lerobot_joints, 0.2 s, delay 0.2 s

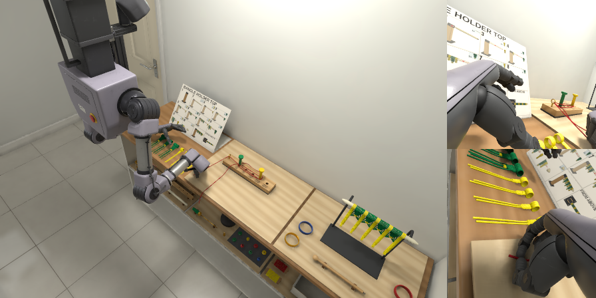R joints -25 17 116 43 -64 -49, 299 -259 807, 0 0 -100, 64 77 0, 0, tips 16 37 109, 21 50 110, 5 44 66, -12 42 58, -27 39 53. L joints -13 -5 97 89 -58 -44, 378 -13 897, 3 -93 -36, -86 16 -48, 96, tips 15 12 123, 26 -105 124, 5 -106 125, -16 -106 122, -40 -102 103. Torso joints 548. Base. Camera -446 -991 2012, 58 43 -69, 65 -76 7
{"right_j1.pos": -24.8, "right_j2.pos": 17.3, "right_j3.pos": 115.9, "right_j4.pos": 42.6, "right_j5.pos": -64.1, "right_j6.pos": -49.2, "right_grip.pos": 0, "right_thumb_x.pos": 15.8, "right_thumb_y.pos": 37.0, "right_thumb_z.pos": 108.6, "right_index_x.pos": 21.1, "right_index_y.pos": 50.3, "right_index_z.pos": 109.9, "right_middle_x.pos": 5.0, "right_middle_y.pos": 44.0, "right_middle_z.pos": 65.7, "right_ring_x.pos": -11.6, "right_ring_y.pos": 42.1, "right_ring_z.pos": 58.4, "right_little_x.pos": -27.5, "right_little_y.pos": 39.0, "right_little_z.pos": 52.9, "left_j1.pos": -13.1, "left_j2.pos": -4.9, "left_j3.pos": 97.1, "left_j4.pos": 89.2, "left_j5.pos": -57.8, "left_j6.pos": -44.2, "left_grip.pos": 100, "left_thumb_x.pos": 15.1, "left_thumb_y.pos": 12.0, "left_thumb_z.pos": 123.1, "left_index_x.pos": 25.9, "left_index_y.pos": -105.4, "left_index_z.pos": 124.4, "left_middle_x.pos": 5.0, "left_middle_y.pos": -106.2, "left_middle_z.pos": 125.3, "left_ring_x.pos": -16.1, "left_ring_y.pos": -106.3, "left_ring_z.pos": 121.7, "left_little_x.pos": -39.7, "left_little_y.pos": -102.0, "left_little_z.pos": 103.2, "t1.pos": 548.0, "forward.pos": 0.0, "left.pos": 0.0, "turn_left.pos": 0.0}

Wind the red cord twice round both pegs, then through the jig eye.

{"right_j1.pos": -25.4, "right_j2.pos": 17.5, "right_j3.pos": 115.9, "right_j4.pos": 42.9, "right_j5.pos": -63.3, "right_j6.pos": -49.5, "right_grip.pos": 1, "right_thumb_x.pos": 15.9, "right_thumb_y.pos": 41.5, "right_thumb_z.pos": 106.5, "right_index_x.pos": 21.1, "right_index_y.pos": 46.3, "right_index_z.pos": 107.8, "right_middle_x.pos": 5.0, "right_middle_y.pos": 44.1, "right_middle_z.pos": 68.1, "right_ring_x.pos": -11.7, "right_ring_y.pos": 41.3, "right_ring_z.pos": 59.9, "right_little_x.pos": -27.6, "right_little_y.pos": 38.6, "right_little_z.pos": 54.3, "left_j1.pos": -13.2, "left_j2.pos": -5.0, "left_j3.pos": 97.2, "left_j4.pos": 89.2, "left_j5.pos": -57.8, "left_j6.pos": -44.2, "left_grip.pos": 100, "left_thumb_x.pos": 15.0, "left_thumb_y.pos": 12.0, "left_thumb_z.pos": 123.1, "left_index_x.pos": 25.9, "left_index_y.pos": -105.4, "left_index_z.pos": 124.4, "left_middle_x.pos": 5.0, "left_middle_y.pos": -106.2, "left_middle_z.pos": 125.3, "left_ring_x.pos": -16.1, "left_ring_y.pos": -106.3, "left_ring_z.pos": 121.7, "left_little_x.pos": -39.7, "left_little_y.pos": -102.0, "left_little_z.pos": 103.2, "t1.pos": 547.9, "forward.pos": 0.0, "left.pos": 0.1, "turn_left.pos": 0.0}
